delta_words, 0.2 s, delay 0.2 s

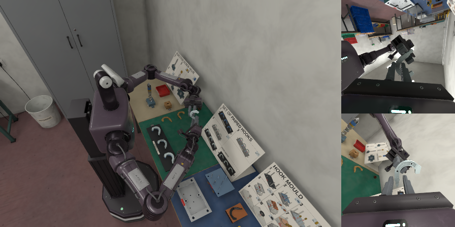R 149 901 764, 19 1 98, 47 -88 -8, 26. L 127 878 789, -18 0 -98, 95 -25 -18, 14. Base. Camera 1207, 0 74 67, 100 0 0

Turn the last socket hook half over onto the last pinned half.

R left 2 down 1 near 13 L left 9 down 21 away 27 tipaway 5 cw 1 tipright 9 close 14 B500500500
